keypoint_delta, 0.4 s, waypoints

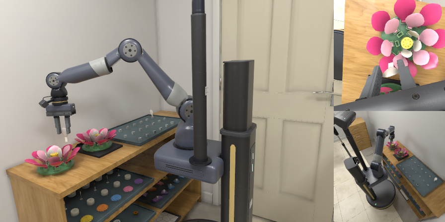R -470 298 984, 0 100 -4, -100 1 6, 31. Base. Camera 468, -1 22 97, 100 4 0

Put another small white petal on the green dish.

R455523457496499515509499481
